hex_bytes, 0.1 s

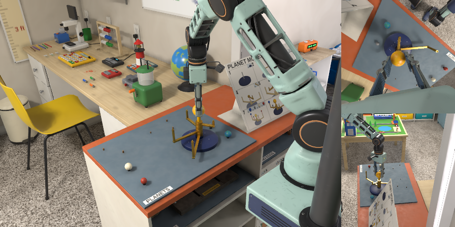R 65 585 1066, 0 100 0, -4 0 -100, 43. Camera 747, -3 49 87, 100 7 0

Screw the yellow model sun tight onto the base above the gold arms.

8008008008008008008DE
